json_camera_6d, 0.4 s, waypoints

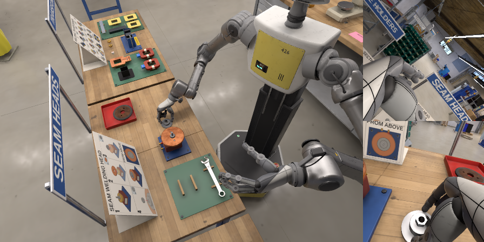R -96 1 1388, 10 85 52, -99 13 -2, 32, tips 13 16 134, 16 82 135, 7 47 80, -11 44 71. L 155 113 638, -77 -46 45, 63 -68 38, 104, tips 9 10 133, 25 -112 135, 7 -113 135, -11 -113 131. Base. Camera 1121, -7 -60 -80
{"right": {"position": [-0.096, 0.001, 1.388], "rotation": [0.081, 0.509, -0.857, -0.991, 0.130, -0.016], "gripper": 0.032, "thumb": [0.013, 0.016, 0.134], "index": [0.016, 0.082, 0.135], "middle": [0.007, 0.047, 0.080], "ring": [-0.011, 0.044, 0.071]}, "left": {"position": [0.155, 0.113, 0.638], "rotation": [-0.133, -0.579, -0.804, 0.629, -0.676, 0.383], "gripper": 0.104, "thumb": [0.009, 0.010, 0.133], "index": [0.025, -0.112, 0.135], "middle": [0.007, -0.113, 0.135], "ring": [-0.011, -0.113, 0.131]}, "base": [0.000, 0.000, 0.000]}

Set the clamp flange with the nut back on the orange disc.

{"right": {"position": [-0.096, 0.002, 1.391], "rotation": [0.081, 0.511, -0.856, -0.992, 0.129, -0.017], "gripper": 0.027, "thumb": [0.014, 0.021, 0.134], "index": [0.016, 0.079, 0.135], "middle": [0.007, 0.047, 0.081], "ring": [-0.011, 0.044, 0.071]}, "left": {"position": [0.154, 0.113, 0.638], "rotation": [-0.132, -0.580, -0.804, 0.629, -0.676, 0.383], "gripper": 0.104, "thumb": [0.009, 0.010, 0.133], "index": [0.025, -0.112, 0.135], "middle": [0.007, -0.113, 0.135], "ring": [-0.011, -0.113, 0.131]}, "base": [0.000, 0.000, 0.000]}
